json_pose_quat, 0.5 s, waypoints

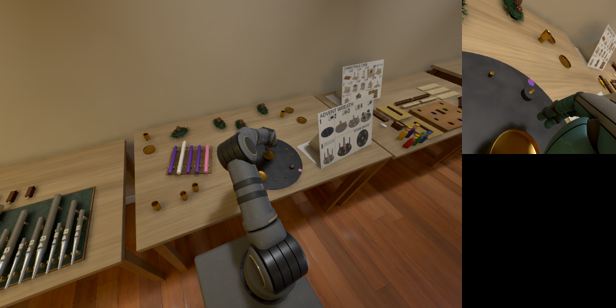R 537 -304 76, 0 0 -100, 49 -87 0, 80, tips 13 -7 104, 18 86 105, 4 85 105. Base. Head -22 48. Camera 13 129 765, 62 -25 -74, -37 -93 0
{"arm": {"position": [0.537, -0.304, 0.076], "rotation": [0.000, -0.967, -0.255, 0.001], "gripper": 0.080, "thumb": [0.013, -0.007, 0.104], "index": [0.018, 0.086, 0.105], "middle": [0.004, 0.085, 0.105]}, "base": [0.000, 0.000, 0.000], "head": [-0.383, 0.837]}

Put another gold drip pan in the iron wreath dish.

{"arm": {"position": [0.569, -0.317, 0.090], "rotation": [0.000, -0.961, -0.277, 0.002], "thumb": [0.013, -0.007, 0.105], "middle": [0.004, 0.086, 0.105]}}
